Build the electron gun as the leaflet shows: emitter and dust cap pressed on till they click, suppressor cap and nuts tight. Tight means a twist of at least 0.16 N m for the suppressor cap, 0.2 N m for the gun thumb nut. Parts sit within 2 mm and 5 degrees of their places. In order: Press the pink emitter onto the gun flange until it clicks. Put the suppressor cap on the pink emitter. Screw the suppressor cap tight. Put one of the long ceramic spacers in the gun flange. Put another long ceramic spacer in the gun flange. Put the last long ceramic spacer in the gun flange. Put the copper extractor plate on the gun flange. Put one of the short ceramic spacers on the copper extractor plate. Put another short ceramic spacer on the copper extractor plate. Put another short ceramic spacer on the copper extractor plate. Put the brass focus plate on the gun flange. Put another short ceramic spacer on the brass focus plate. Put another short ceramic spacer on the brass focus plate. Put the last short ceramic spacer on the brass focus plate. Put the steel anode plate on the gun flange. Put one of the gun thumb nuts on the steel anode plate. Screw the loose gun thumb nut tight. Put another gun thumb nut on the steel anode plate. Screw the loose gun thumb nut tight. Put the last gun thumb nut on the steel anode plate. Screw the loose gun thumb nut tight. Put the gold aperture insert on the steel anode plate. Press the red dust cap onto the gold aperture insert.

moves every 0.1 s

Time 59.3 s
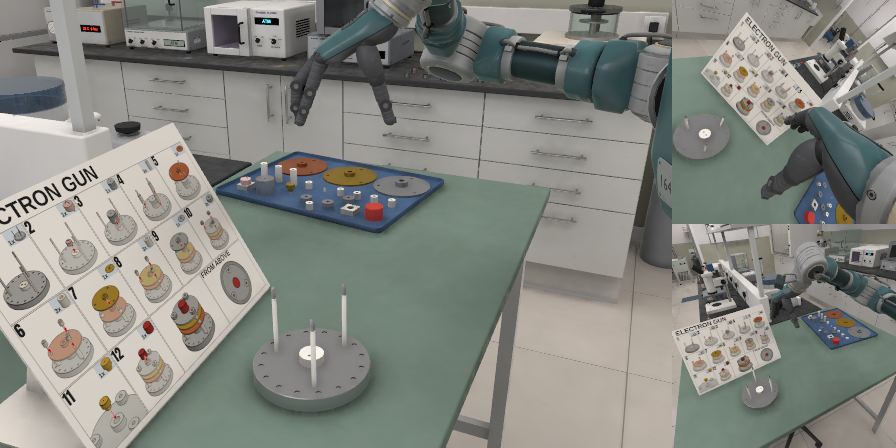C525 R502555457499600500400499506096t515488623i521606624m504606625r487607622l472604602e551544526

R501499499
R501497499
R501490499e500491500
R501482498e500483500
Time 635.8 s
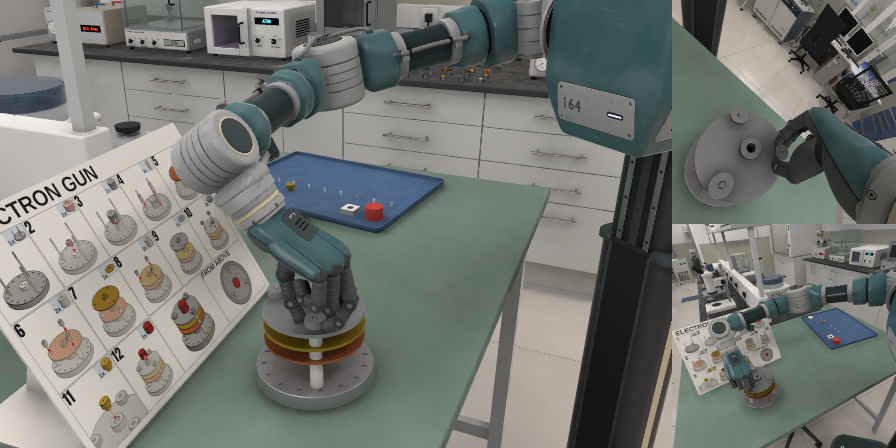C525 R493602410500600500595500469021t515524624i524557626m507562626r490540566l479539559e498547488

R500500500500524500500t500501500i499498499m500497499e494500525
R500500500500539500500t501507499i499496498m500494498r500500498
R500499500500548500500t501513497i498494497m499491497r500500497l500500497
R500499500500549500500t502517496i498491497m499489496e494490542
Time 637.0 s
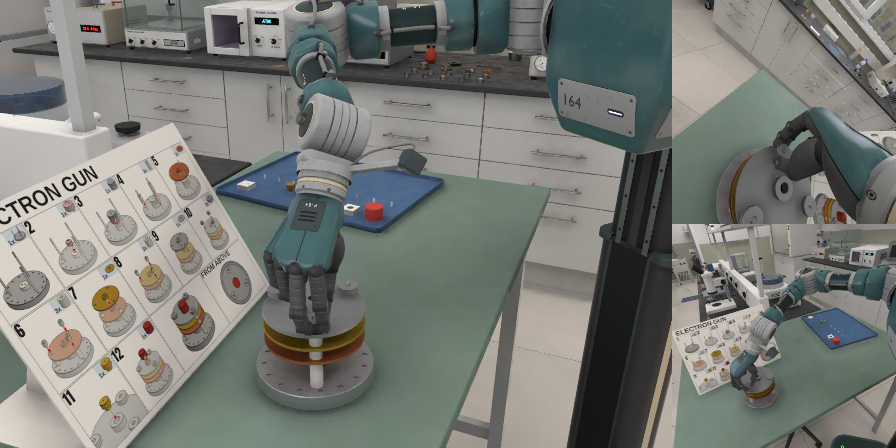C525 R493602409501600499458500409013t514531623i525555626m508563627r490541558l479541552e493537514

R501500503501544500500
R501500503501548500500t503512497m498485494r500501499l500501499
R501500504502550500500e503509463
R502500504502551500500e505506457
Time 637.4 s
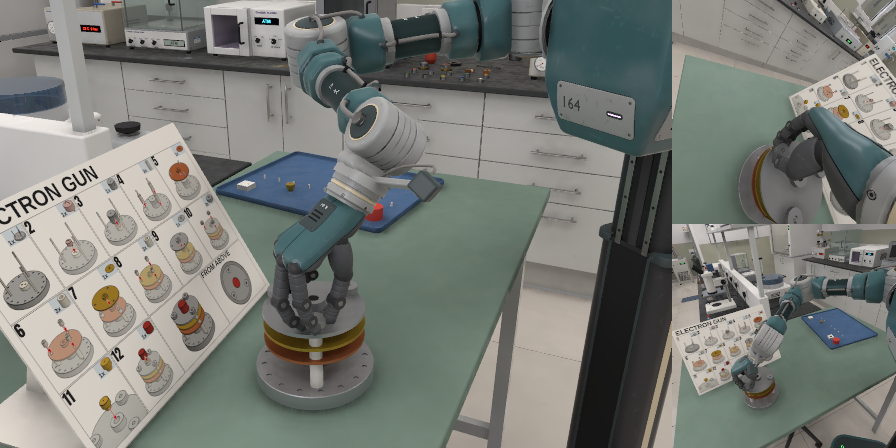C525 R492602409501600498409500460013t517532624i526556626m507563627r490541557l478542551e494541504

R502500504502552500500t500511497i496489496m498483493r500501499e509509453
R503500504502552499500e512512455
R504501504503552499500e514506455
R505501504503551499500e514488456
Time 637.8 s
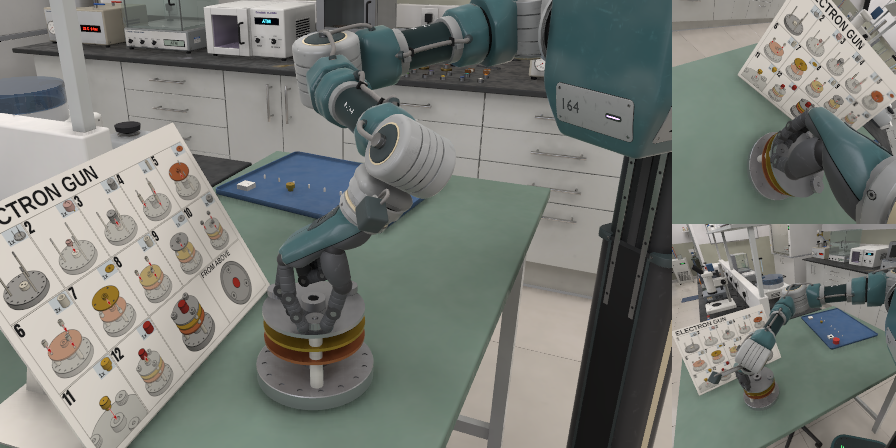C525 R491602409500600498407500536013t519531624i525557626m506561627r490542556l478542551e498545485

R506500504502548499500t496512496i497488495m500487494r499501500e514477459
R507500504502530499500e510485474
R507500503
Rt494513496
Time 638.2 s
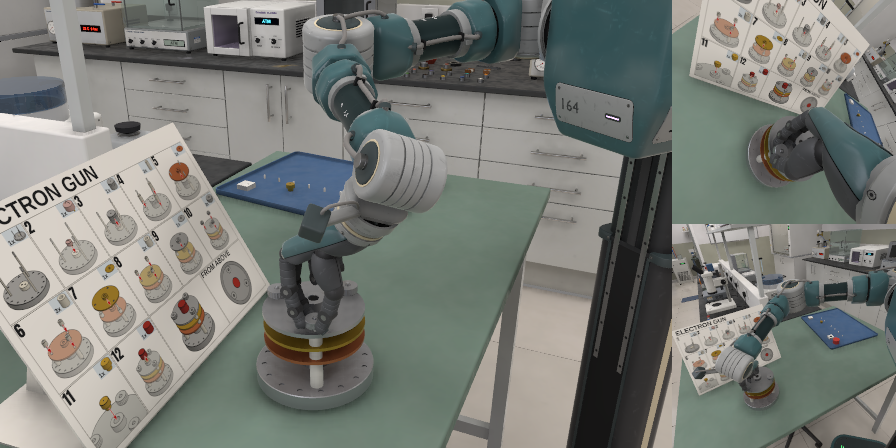C525 R491602410499600499425500566014t520530624i526556626m507560626r489543556l478542551e502538474

R507500503501500499500
hold
R502499500500500500500t493513496i496489496
hold
hold
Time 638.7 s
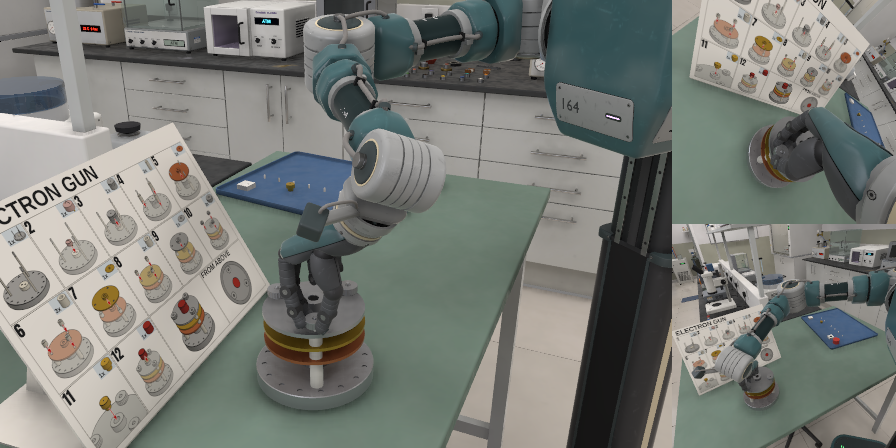C525 R491601410498600498426500567014t518529624i524555626m507560626r489543556l478542551e502538474

hold
R501500500500500500500t494514495i498491496
hold
hold
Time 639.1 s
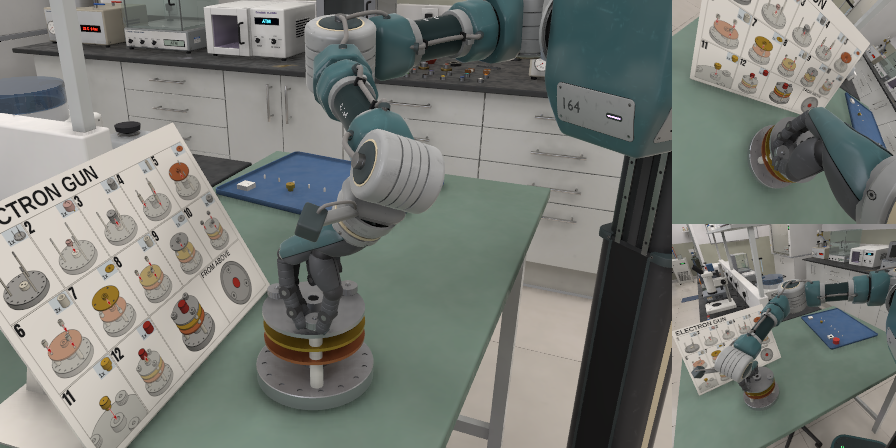C525 R490602409498600498426500567014t515528624i524553625m507560626r489543556l478542551e502538474

Rt497516495i498495498m499489495
R501500500500500500500
hold
hold
hold
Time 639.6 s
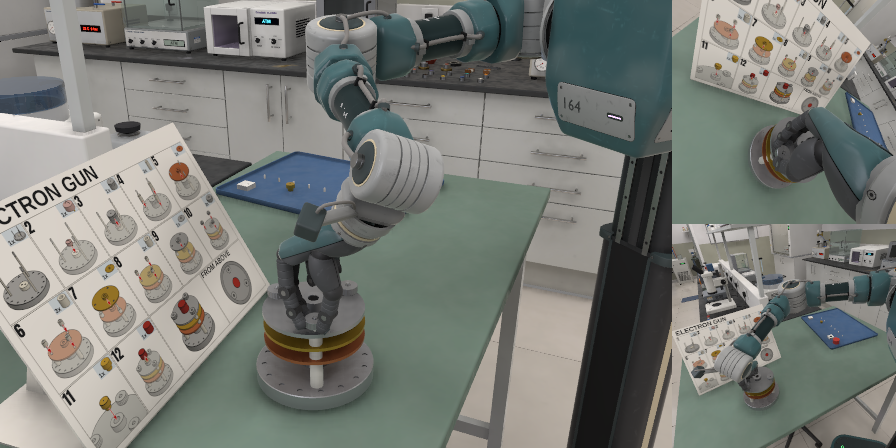C525 R490602409498600498426500567014t513528624i524553625m506560626r489543556l478542551e502538474

Rt500516495
R504499501501499500500t500509498i499497499m500493497
R508499503502498499500t500501500i500499500m500499500e500495500
R510499504502497498500t499499500i500501500m500501500e500492498
R509499503501497498500t498498500m500501500e500494498
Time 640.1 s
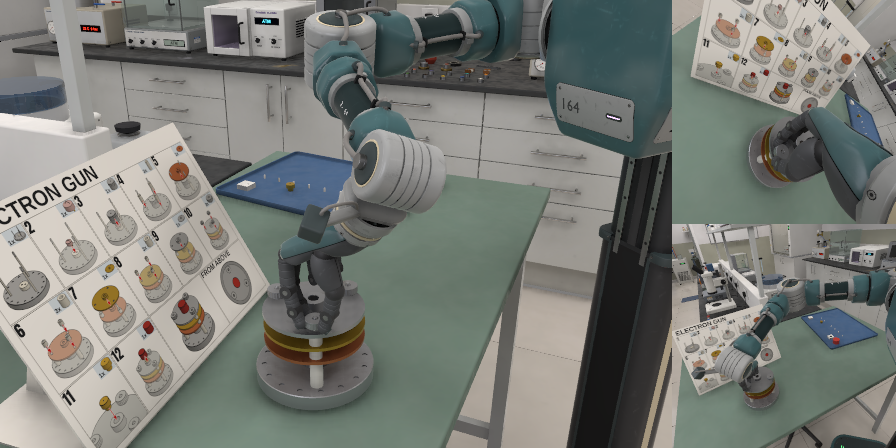C525 R491602410499600499424500565017t515527624i525557626m506562627r489543556l478542551e502536474

R507500503501497499500t498498499i499499498m500501499e500494500
R505500501500496500500t500497500i498498498m500502499
R504500499500492500500t501493500i499506498m500508499r500498502l500499502
R503500499500487500500t501496500i499508498r500499504l500499503
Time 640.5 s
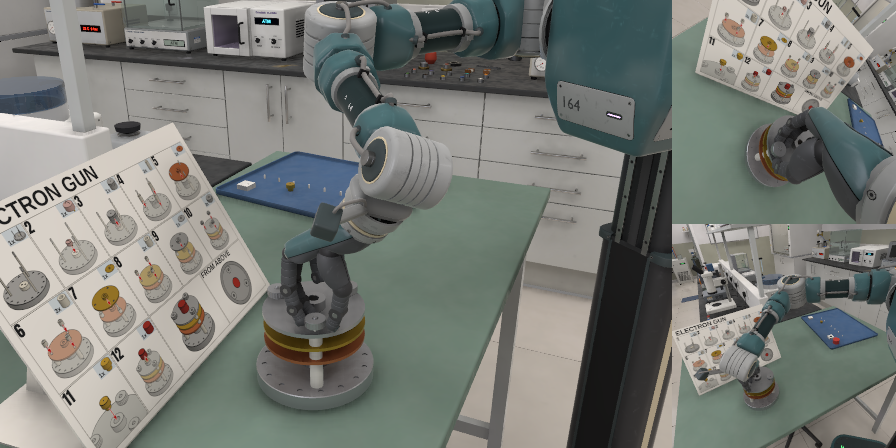C525 R492602410500600499420500560025t514524624i525563626m506565626r489542557l478541551e501534475

R503500500500477500500t501499500i498508498l501497504
R502499500500463500500t501502500i498507499m500501500r500499507l501499505
R500499500500453500500i499502501
R500499500499449501500i500499502l500500503
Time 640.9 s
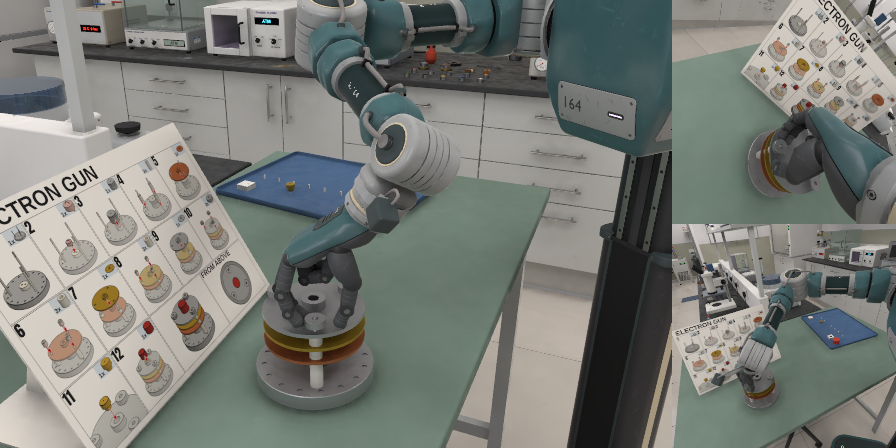C525 R493602410501600500401500513033t515523624i523572624m506570625r490541564l478539557e497531485

R501499500499449501500i500497501r500500502
R502500500499449501500i500498500l500500501e491493544
R502499500499449500500l501500501
R501499500499449500500e497491536
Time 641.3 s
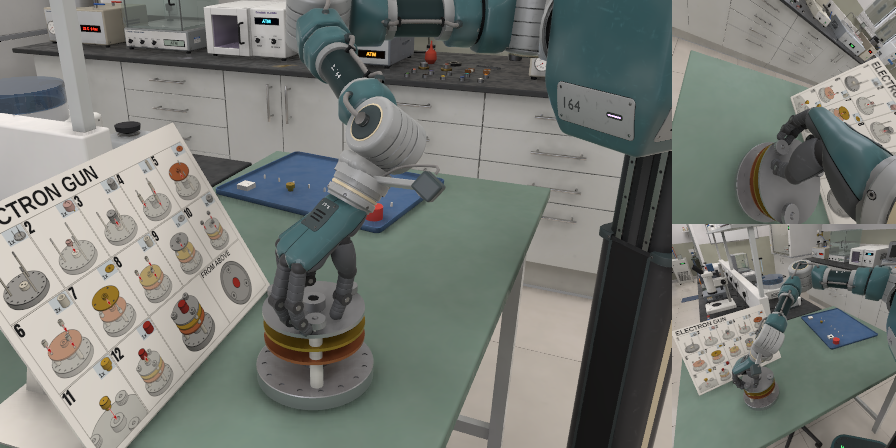C525 R493602410500600501420500440031t515524624i523569625m506569625r490540566l478539559e494528503

R501499499499453500500
R501498499499461500500
R501498499499467500500
R500499499499470500500
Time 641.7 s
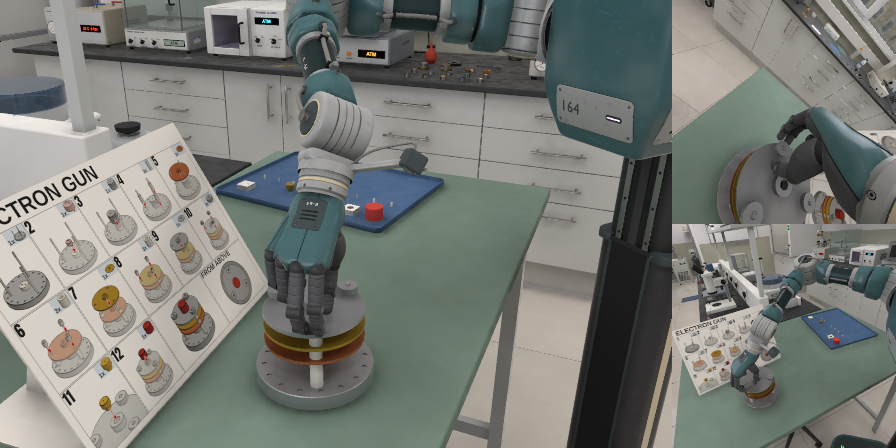C525 R493602411500600501470501405031t515524624i523569625m506570626r490541566l479539559e494524511

R499499499499472500500
R500499500499473501500
R501500500499473501500e498531505
R501500500500470500500e500546503
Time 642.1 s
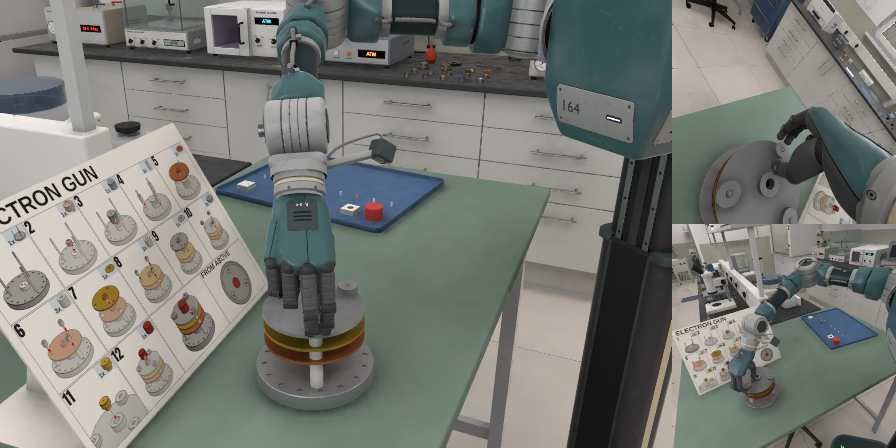C525 R492602410500600500512500401031t515524624i523569625m506570626r490541566l479539559e493530512

R501501500500464500500e503553494
R501502500500460501500
R502501500500456501500
R502499499500451501500
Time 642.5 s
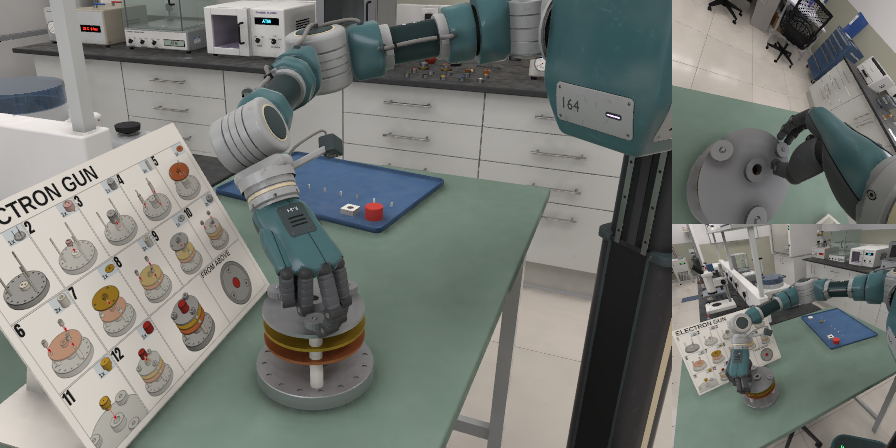C525 R492602411500600500565500424031t515524624i523569625m506569626r490541566l479539559e494546505

R502500499500449501500
R502500499500451501500
R502499499500468500500
hold
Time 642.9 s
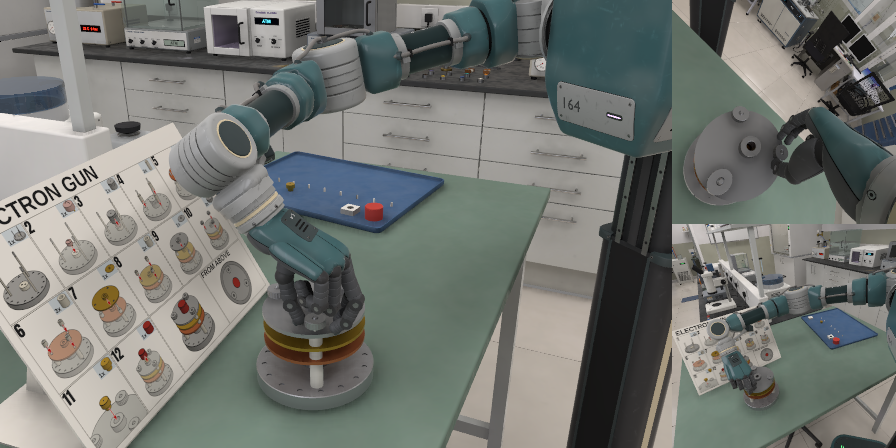C525 R493602410501600499598498479031t515524624i523569625m506569626r490541566l479539559e498547486

hold
hold
R501500500
hold
Rt500504500i500496500m500495499
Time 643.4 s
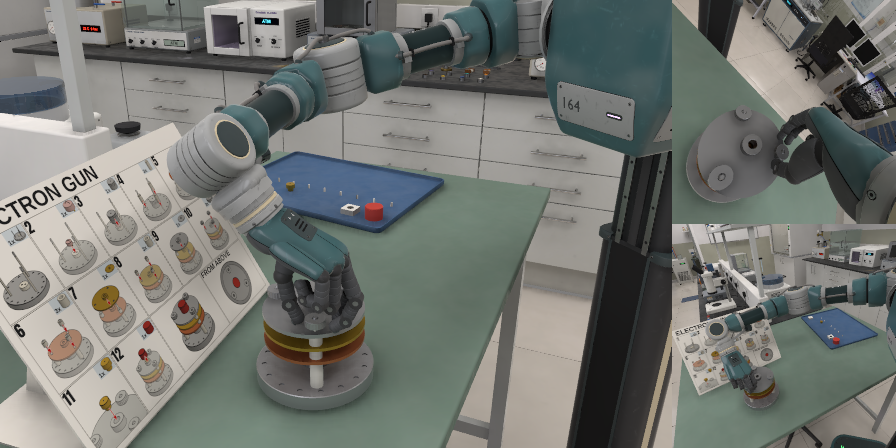C525 R492602410501600500598499480031t515524624i523569625m506569626r490541566l479539559e499547486

R502500500500501501500m500495499
R502500500500502501500i500496500m500495500
R501499500500502500500t500498500i500496500m500496500
R501499499500503500500i500496500m500496500
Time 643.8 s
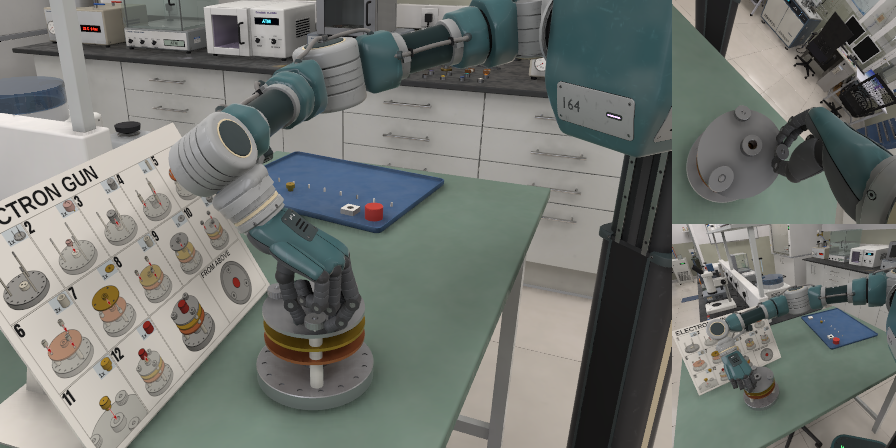C525 R492602410500600500598500478024t515526624i523565625m506564625r490541566l479539559e498547486

R502500500500504500500i500496500m500495500e498497501
R502500500500507500500i500495500m500501500
R501499500500512500500i500495500m500502500
R501499500500523500500i500495500
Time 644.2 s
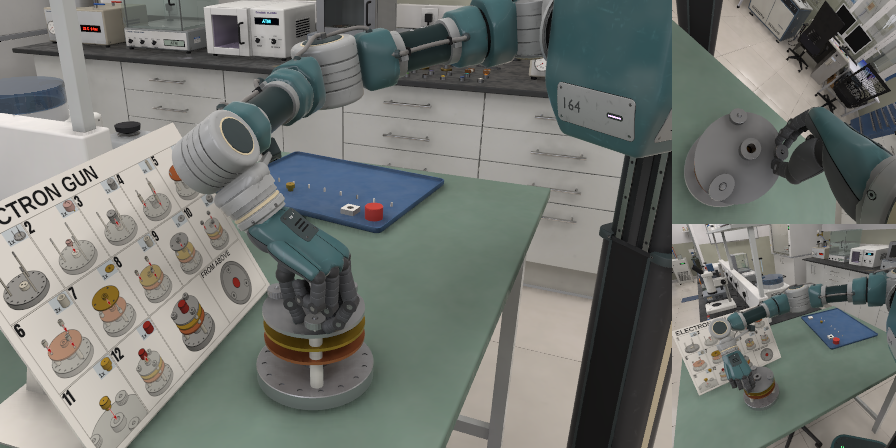C525 R493602410500600500594500467022t515524624i524560625m506563625r490541566l479539559e497547490

R500499500500537500500t500501500i500499500m500499500
R500499501500547500500t501507499i499497499m500496499r500500499e492498544
R501499500500549500500t501513497i499494497m500493497r500500497l500500498
R501499499500546500500t501517496i498492497m500490496l501500497e496484534
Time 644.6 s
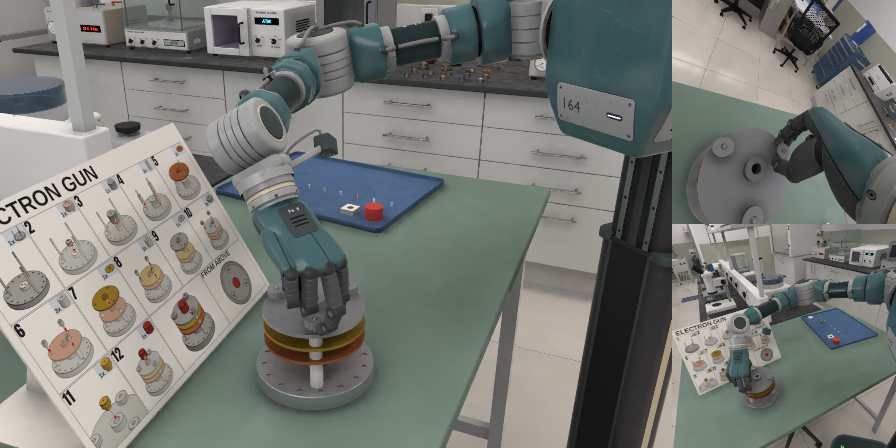C525 R493602410500600501556500417017t516529623i524558625m506564626r490541565l479539559e494546507

R500499499499541500500r500500497e497477524
R500499500499536500500i499493498m499490497r500500497l501501497
R500499500500534500500t501512497i499492497
R500499501500533500500m499489496r500500497l500500498e499491504
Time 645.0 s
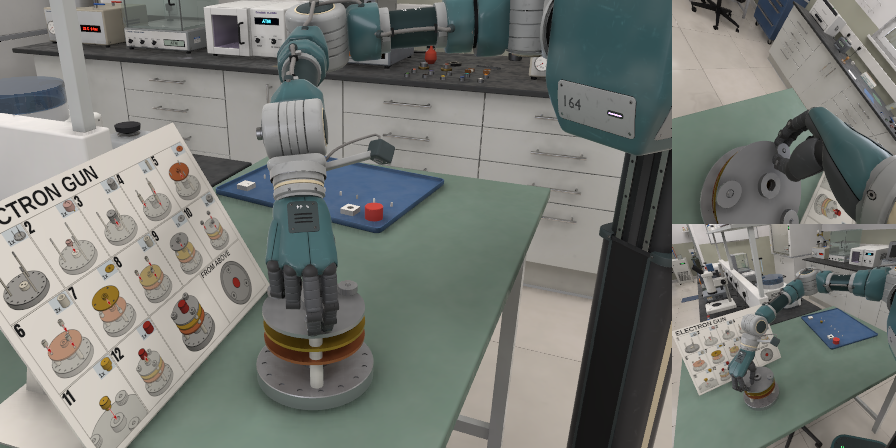C525 R493602410501600500503500400015t516531623i524558625m506564626r490540561l479540555e493536514

R500499501501533500500r500501497l500500498
R500499502501534500500
R500500502501539500500t501510497m500488495r500501497l500501498
R500500502501544501500e501514483
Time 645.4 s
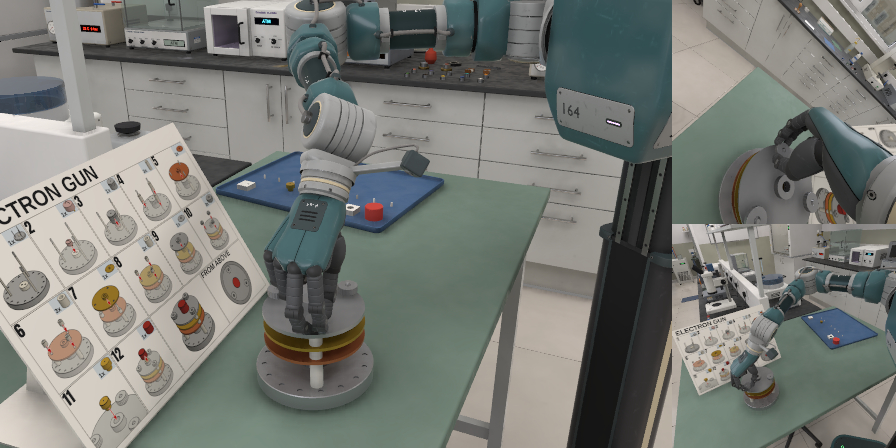C525 R493602410501600499452500412015t516532623i524558625m507565626r490541558l479540553e493537513

R501500502501547501500
R501500502502550500500r500501499l500501499e504512463
R501500503502552500500
R502500503502552500500e509510454
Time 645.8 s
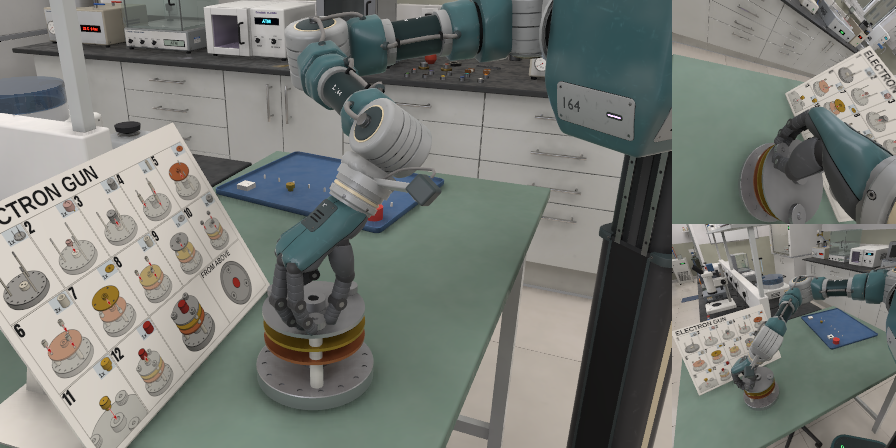C525 R492602409501600499406500467015t517532623i525559625m507565626r490542557l478541551e495543499

R502500504502552500500
R503500504502552499500e513506457
R504501504502551499500e514490455
R505500504503548499500t496510497i497490497r500501499e514477458
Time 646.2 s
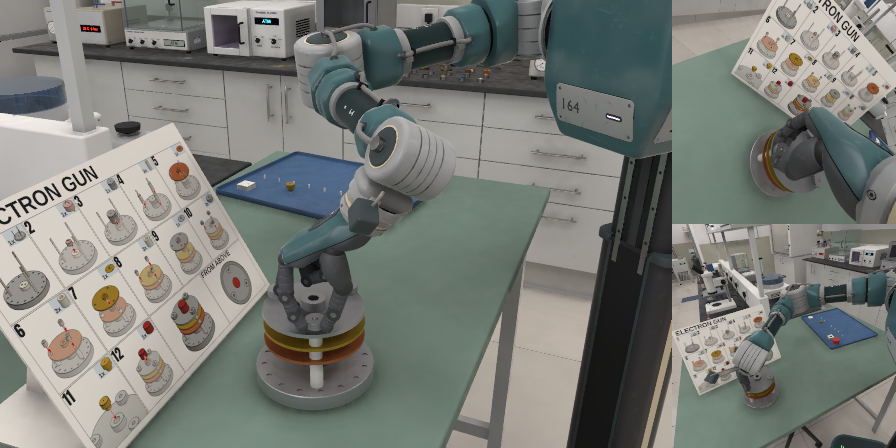C525 R491602409500600498410501543015t519531623i525559625m507563625r490542557l478542551e499543481

R505499503503532499500e511482471
R506500503502513499500
Rt495511496m499491496
R506500503
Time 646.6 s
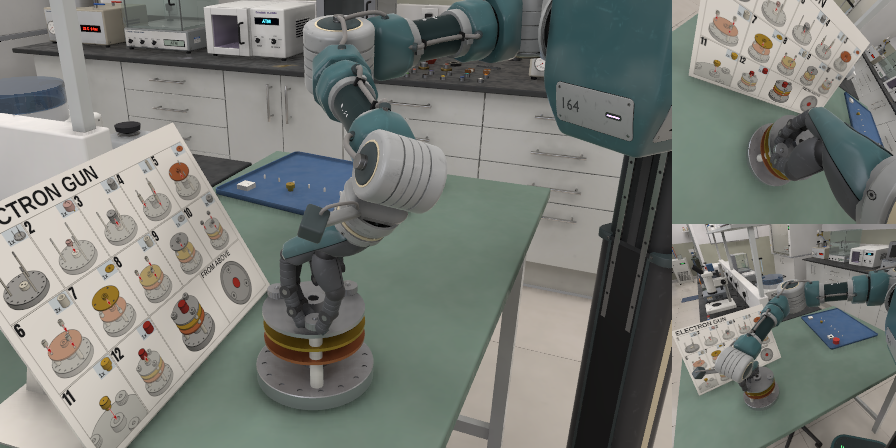C525 R491602410499600499426501567015t519531624i524559626m507562625r490543556l478542551e502538474

R502499501500500500500
hold
hold
Rt495512496m499492497
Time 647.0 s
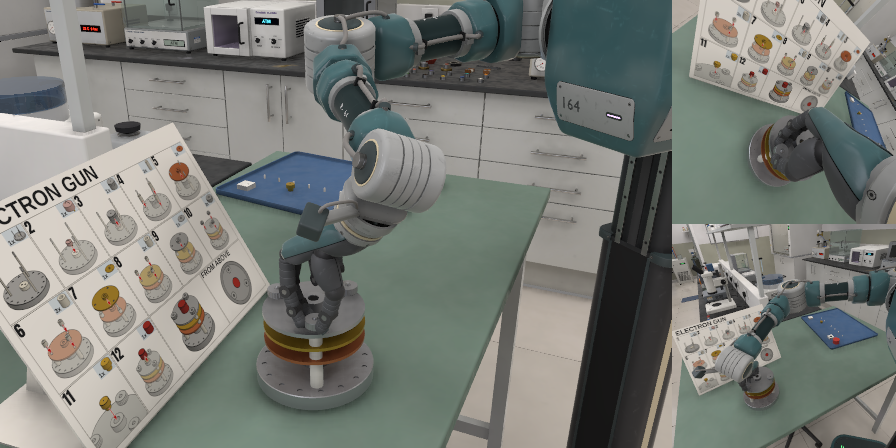C525 R491602409499600498426501567015t518530623i524558626m507562625r490543556l478542551e502538474

R501500500500500500500
hold
R502499501
hold
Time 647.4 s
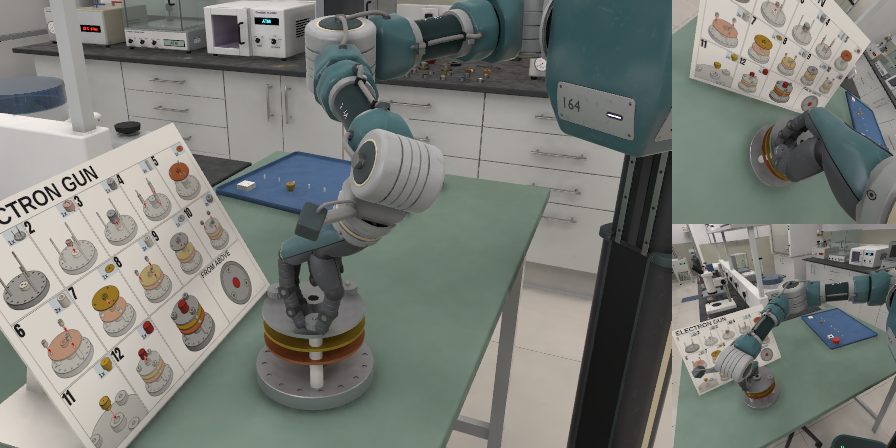C525 R491602409499600497426501568015t517530623i523557625m506562625r490543556l478542551e502539474

Rt496513496i499493497
R501500500500500500500
hold
hold
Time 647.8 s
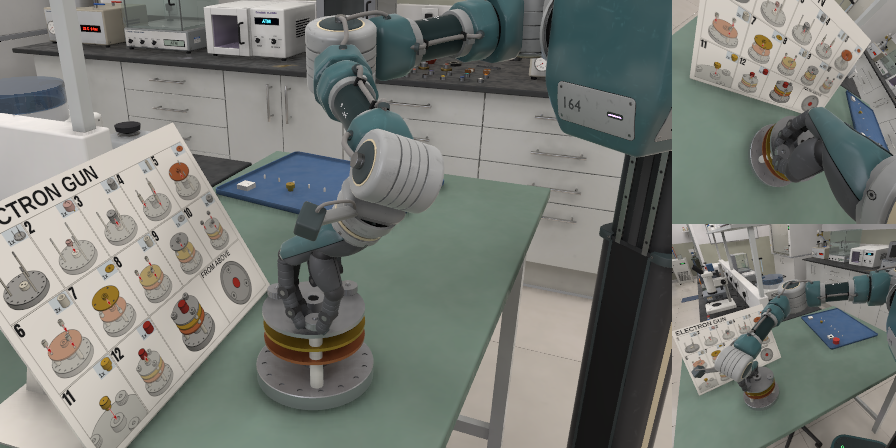C525 R490602409499600497426501568015t515530623i524556625m506562625r490543556l478542551e502539474

hold
R506499502502498499500t498508498i499497499m500496499
R509499504503496499500t500501500i500499500m500499500e500493499
R508499504502496499500t500499500i500500499m500501500e500490497
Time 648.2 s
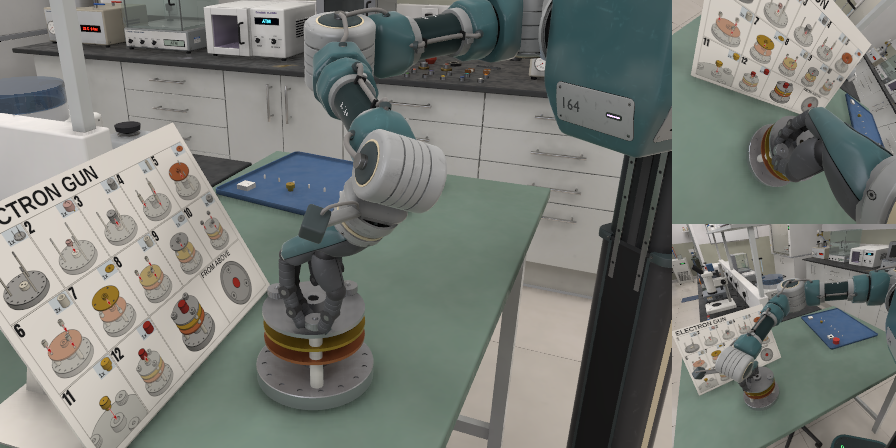C525 R491602410500600499424500565017t516529624i524559626m506563626r490543556l478542551e502537474

R507500503501497499500t499498500i500500499e500492499
R505500502501496500500t499498500i499499499m500502499
R504500501501494500500t499497500i499499500m500503500
R503500500500490500500t500495500i499504499m500505500r500498502l500499501
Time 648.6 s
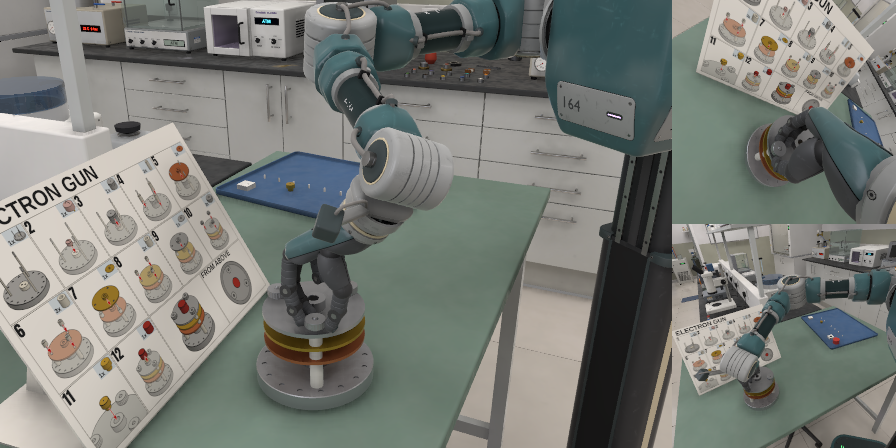C525 R492602410500600500420500559023t515526624i525564626m506565625r490543556l478542551e501535475

R503500500500482500500t500497500i499507499m500504500r500499504l501497503
R502500500500468500500t500499501i499507499m500503500r500497505l501498505
R501499500500456500500i498505500r500499506l500499503
R501499500500450500500i499501500l500500502
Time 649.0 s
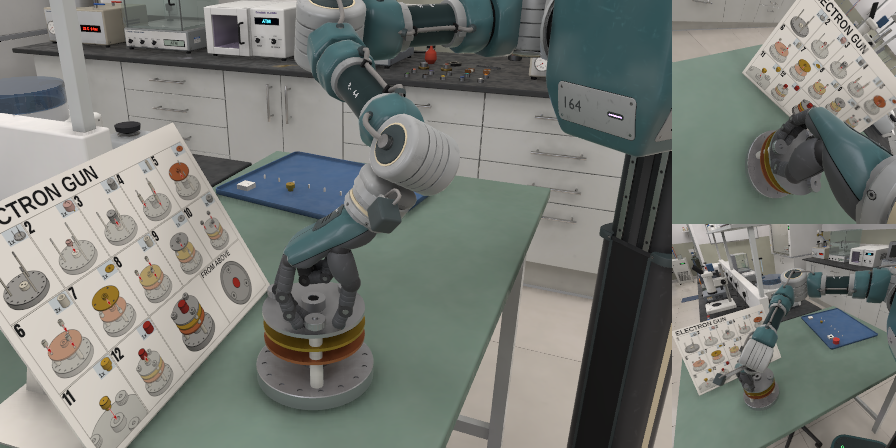C525 R493602410500600500401500511031t515524624i523571625m506569625r490540562l478539555e498532483

R501499500499449501500i500499500r500500504l500500502
R501499500499449501500e490492543
R501499500499449501500r500500502
R501499499499449500500l500500502e496490537
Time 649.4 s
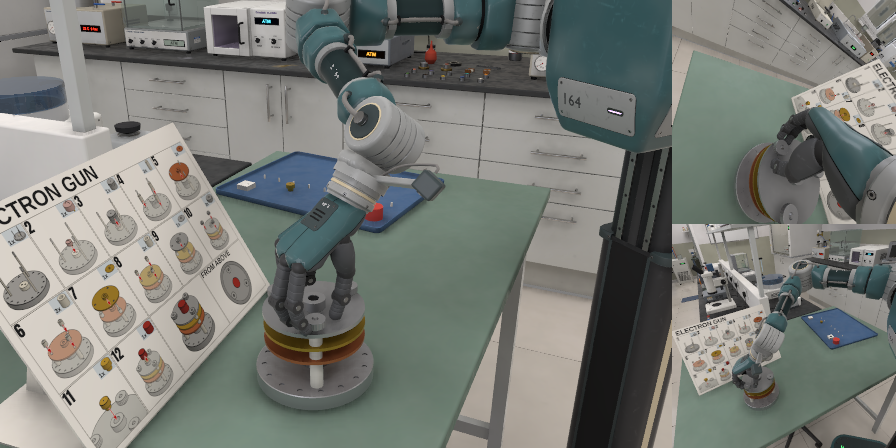C525 R493602411500600501421500438030t515524625i524570625m506569625r490540565l478539557e494528501

R501500499499451500500
R501498499499458500500
R501498500499466500500l501500501
R501499499499470500500e501490504
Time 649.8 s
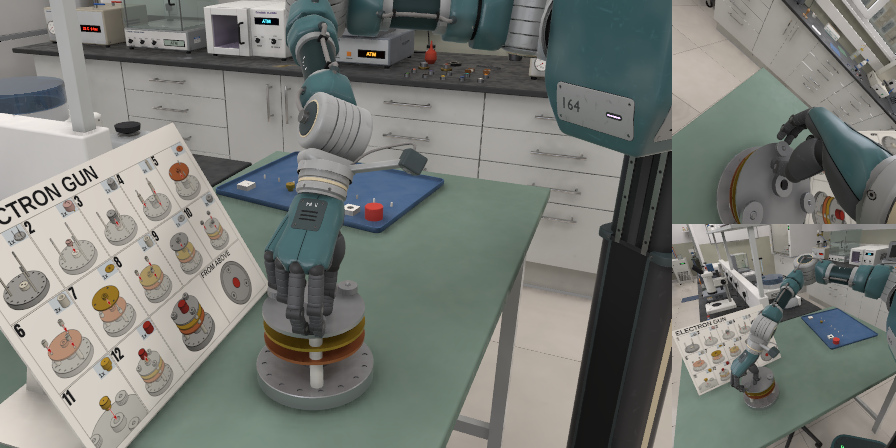C525 R493602411500600501470501405031t515524625i524570625m506570625r490540566l479539559e493524510

R500500499499471500500
R500499499499472501500
R500499500499473501500e498526507
R501500500500472500500
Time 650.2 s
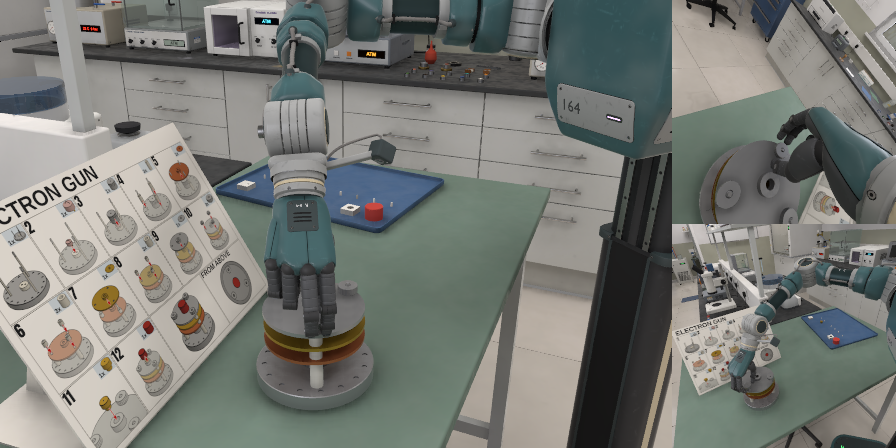C525 R492602410500600500512500401030t515524625i524570625m506569625r490540566l479539559e493527512

R501500500500468500500e501552499
R501500499500462501500e504554490
R501502501500458501500
R502501500500453501500
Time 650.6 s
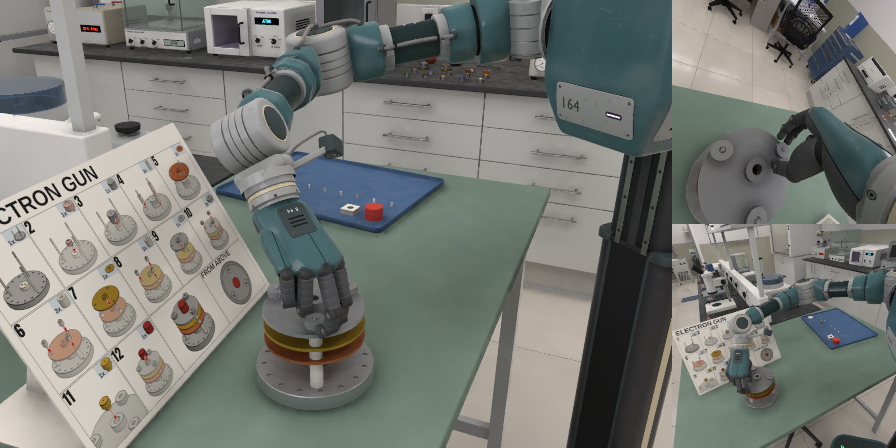C525 R492602410500600500565500424030t515524625i524570625m506569625r490540566l479539559e494545507

R502500499500450501500
R503501499500449500500e511499446
R502500499500458500500
R501499500501479501500
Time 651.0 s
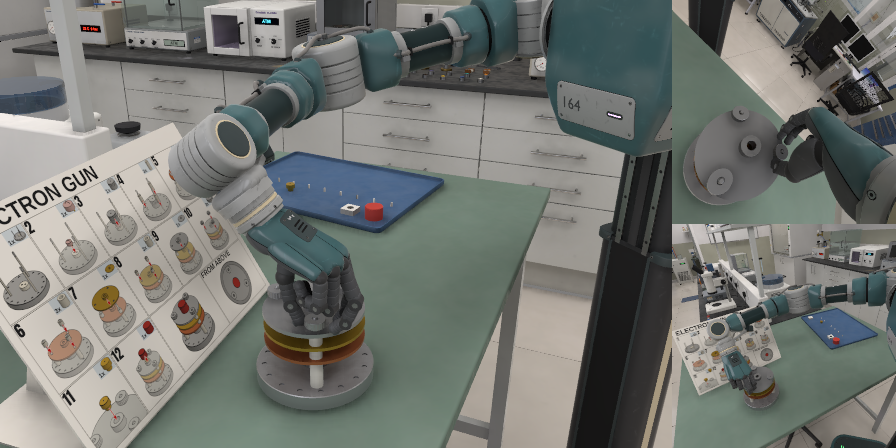C525 R493602410501600499598498479030t515524625i524570625m506569625r490540566l479539559e498547487

R501499501501494501500
hold
hold
R502500499501501501500t500506500i500496501m500495500
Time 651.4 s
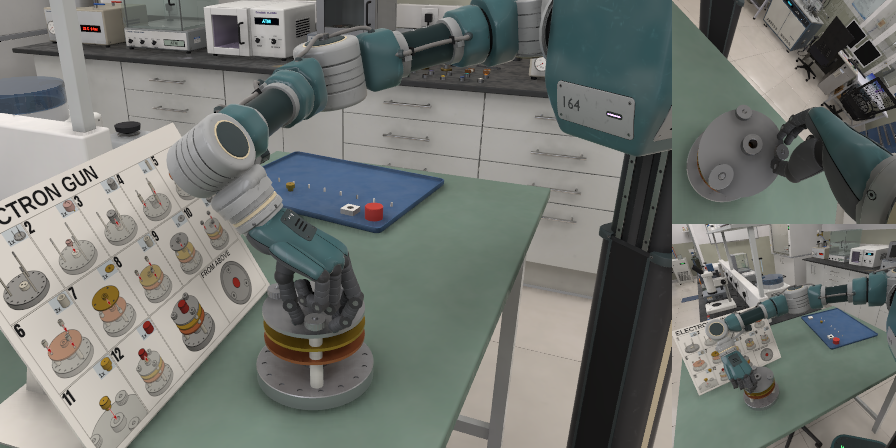C525 R492602410501600499598499481030t515525625i524570625m506569625r490540566l479539559e498546486

R502500499501502501500
R502500500500503501500i500496500m500495500
R502500500500503500500t500500499i500493500m500495500
R502500500500503500500i500493500m500495500
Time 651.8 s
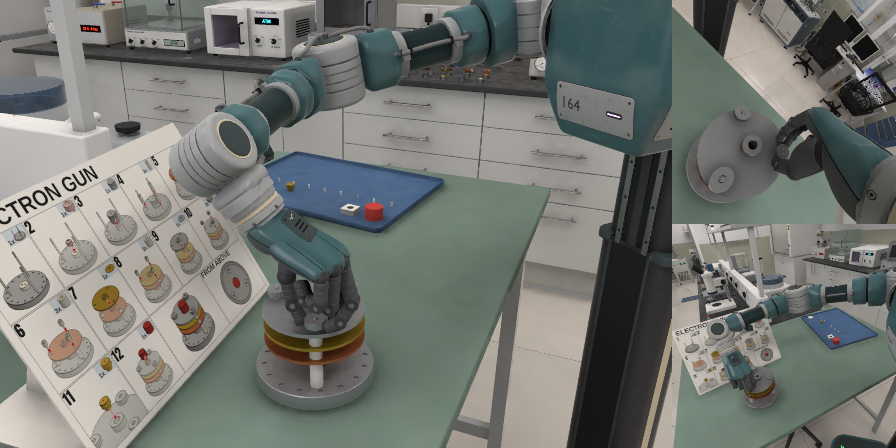C525 R492602410500600500597500477022t515527625i524563626m506563626r490540566l479539559e498546487

R502500499500505500500i500494500m500495500
R501499500500510500500i500493500m500500499
R501499500500518500500i500493499m500501499
R500500500500532500500t500501500i500493499e493502533
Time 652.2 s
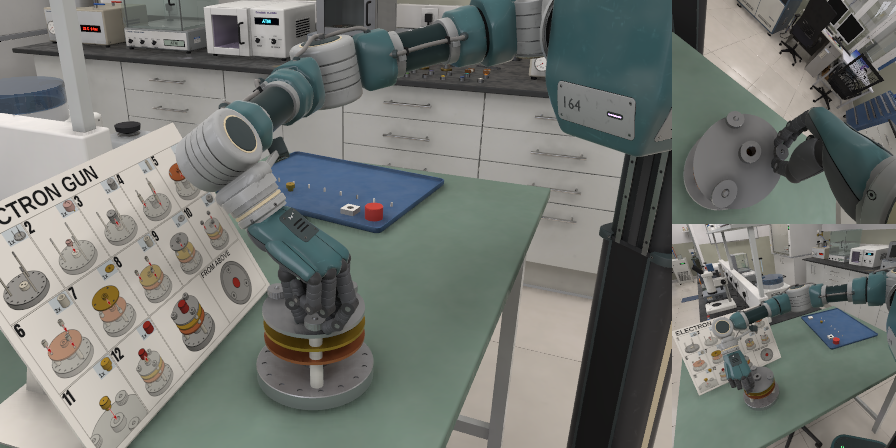C525 R493602410500600500590500456019t515526624i525557626m506563625r490540566l479539559e497547492

R500499500500544500500t501505499i499497498m500496499
R500499500500549500500t501511497i498495497m500493498r500500498l500500498e493493544
R500499499499548500500t501516496i497492497m499489497r500500497l500500497
R499498499499543500500t501514496i498491497m499489496e496478528
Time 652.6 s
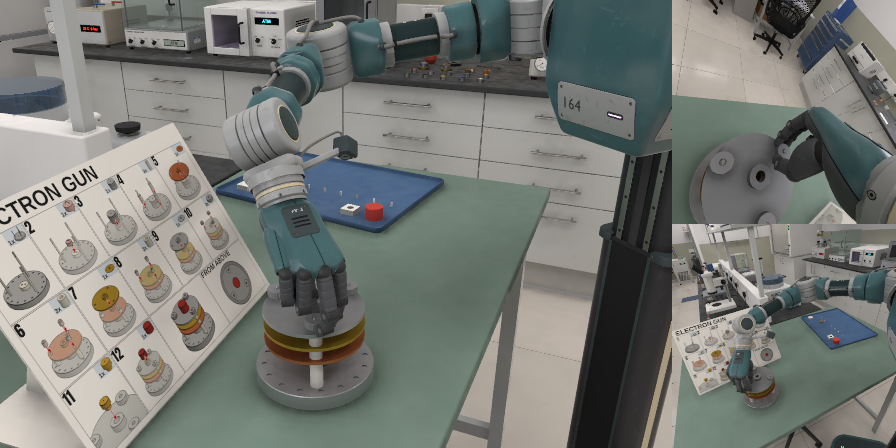C525 R493602410500600500540500408014t516531623i524556625m506563626r490540563l479539557e494544509

R499498500499538500500m499489496r500500497l501500497
R499498500500535500500t501513496i498491496m500488495r500500497
R500499501500533500500m500487495l501501498e500485506
R500499501501532500500t500513496i497491497r500500497l500500498e500498503
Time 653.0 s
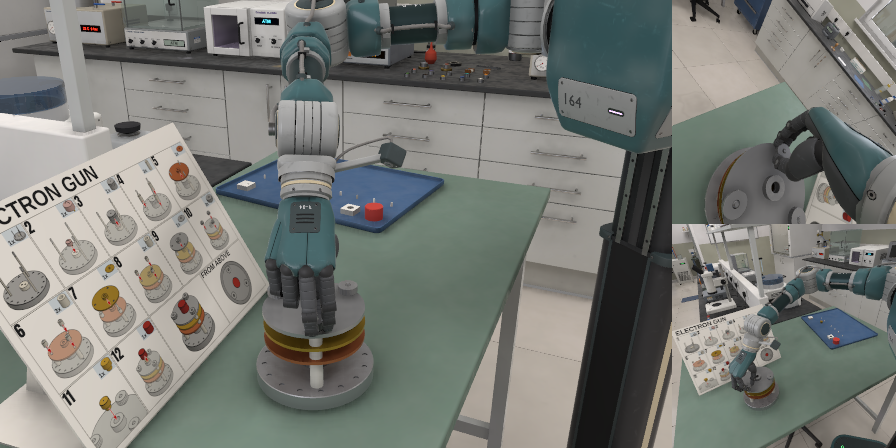C525 R493602410501600500490500401013t515532623i524555625m507563626r491540560l479540554e493535515

R500499502501532500500
R500499502501536501500i498492497r499501497l500500498
R499500502501541501500
R499500503501546500500
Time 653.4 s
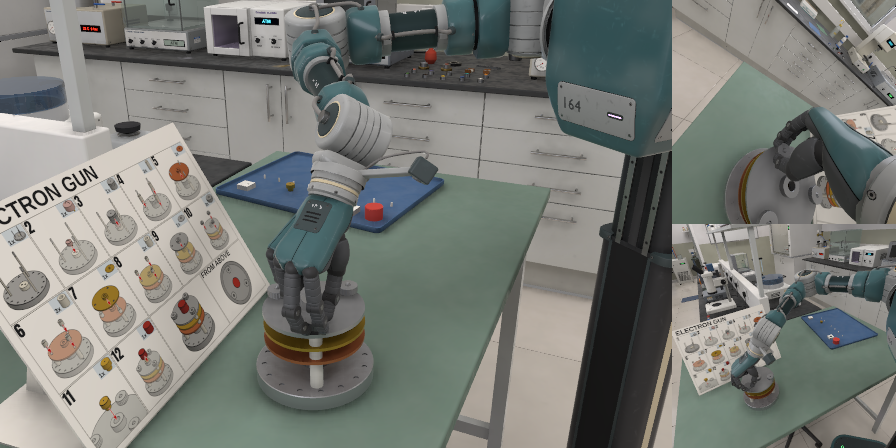C525 R493602409501600499438500422013t515532623i525555625m507564627r490541558l479540552e493538512

R500500503501549500500t502512497m498485494r500501499l500501499e502508469
R500500503502551500500
R501500504502552500500
R502500505502552500500i497490496r500501499l500501499e510510456
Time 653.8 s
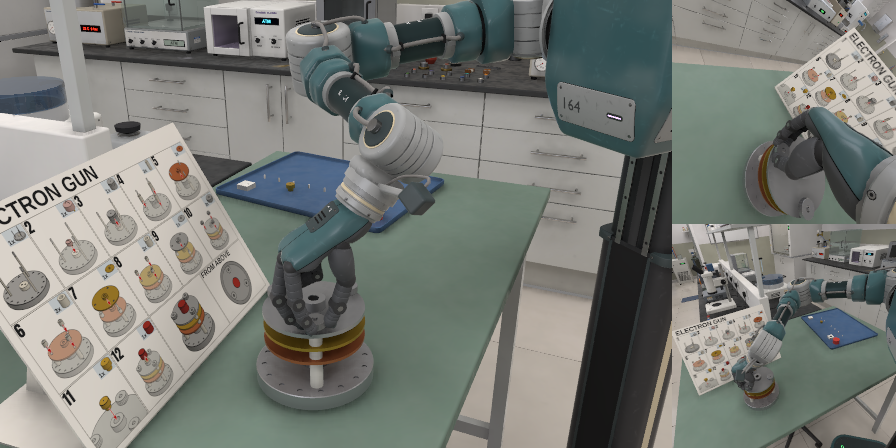C525 R492602409500600498401500486012t518533624i525556626m506564627r490542557l478541552e495543497

R502500505503552499500e513510455
R504501505503552498500t497511496i496489496r500501499e514500456
R505501505503551499500t496513496i496488496m500486494e514482457
R506500505503541499500e512479466
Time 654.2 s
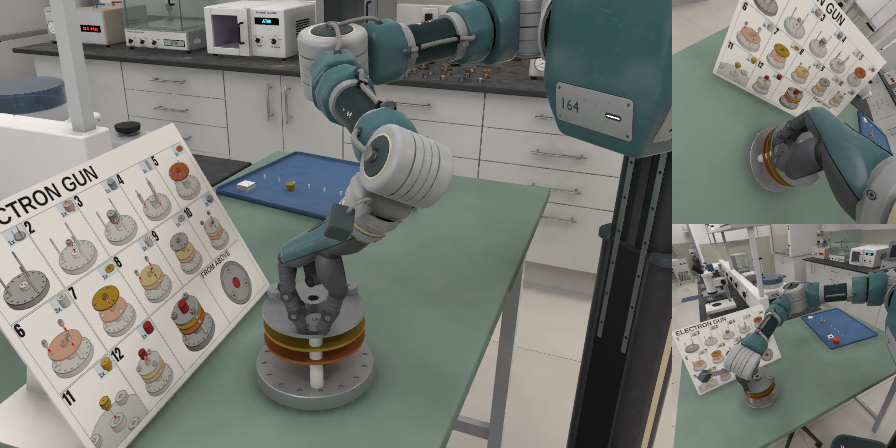C525 R491602409499600498418500557013t519532624i525556626m506562626r490542556l478541551e500541478

R506499504502522499500e508491481
Rt494513496i497489496m499487495e503497494
R507500504
hold
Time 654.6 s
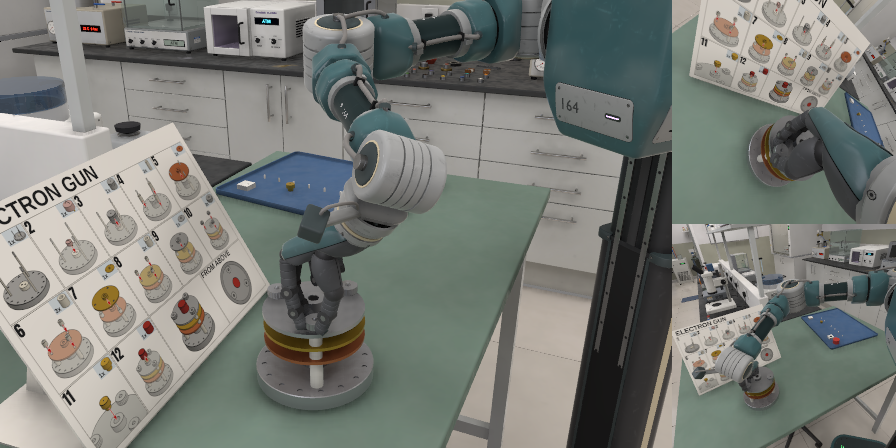C525 R491602409499600498426500567013t519531624i526556626m507562626r490542556l478541551e502538474

R502499501500500500500
Rt498515495m499488495
hold
hold
R501500500500500500500
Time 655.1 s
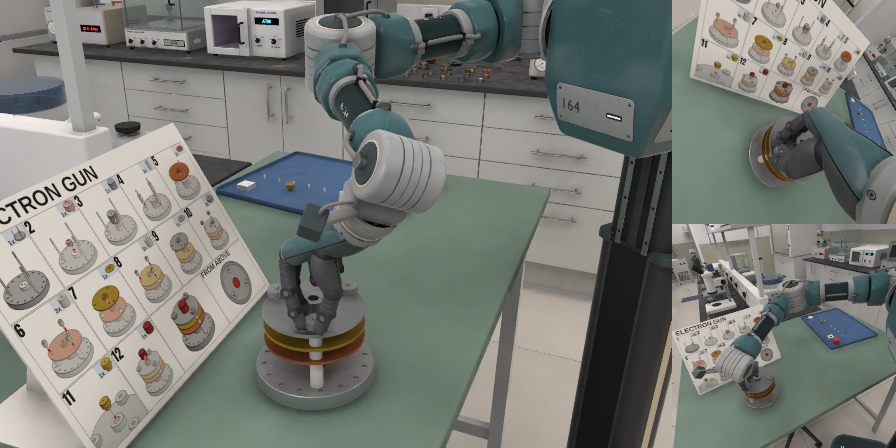C525 R491602409499600498426500567012t519531624i525555626m506561626r490542556l478541551e502538474

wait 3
R501500500500500500500
Ri497493497
hold
hold
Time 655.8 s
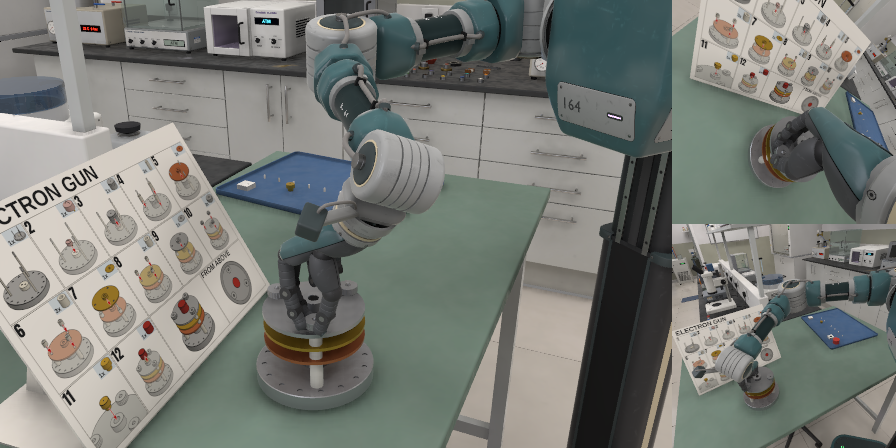C525 R490602409498600497426501567012t518530624i524554625m506561626r490542556l478541551e502538474

R506500502502498499500t499514496i498494498m500491496
R509500503503497498500t500506498i500497499m500496498
R509500503502497499500t500499500i500499500m500501500
R508500503501497499500t499498500i499499499
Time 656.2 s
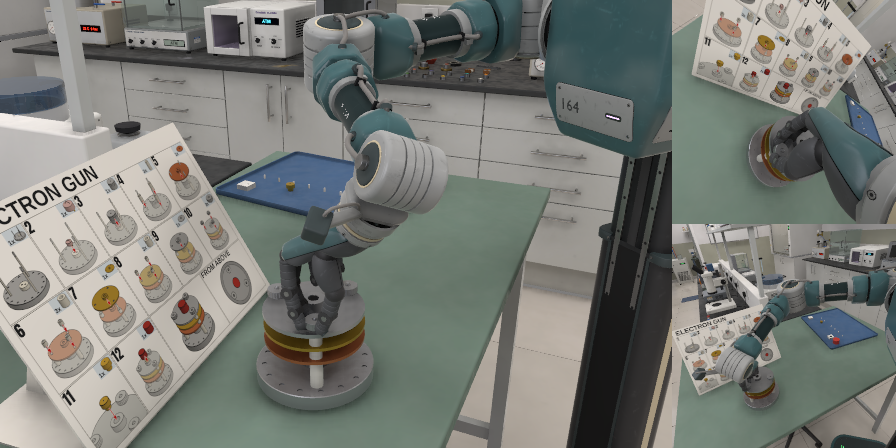C525 R491602410499600499424500565015t520530624i526558627m506563626r490542556l478541551e502538474

R506500503501496499500t498497500i499499499m500501500
R505500502500494499500t498497500i498499498m500501499
R504500500500489500500t499496500i498500498m500504499
R503501500500482500500t498493500i499509498m500507499r500498503l501498503
